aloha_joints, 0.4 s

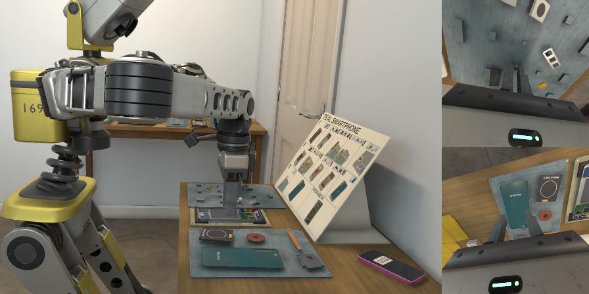R joints 102 57 -106 121 -87 82 -121, 374 -217 126, 0 0 -100, -6 100 0, 40. L joints 95 48 -119 104 -93 65 -28, 428 228 22, 0 0 -100, -99 -12 0, 9. Torso joints 393. Base. Camera 308 -992 423, 5 97 -22, 100 -4 5
[1.660, 0.837, -2.069, 1.809, -1.619, 1.135, -0.480, 0.08, 1.778, 0.995, -1.843, 2.110, -1.525, 1.431, -2.107, 0.36, 0.393, 0.000, 0.000, 0.000]

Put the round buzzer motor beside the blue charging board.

[1.695, 0.782, -2.033, 1.911, -1.617, 1.186, -0.343, 0.06, 1.778, 0.995, -1.843, 2.110, -1.525, 1.430, -2.108, 0.36, 0.393, 0.000, 0.000, 0.000]
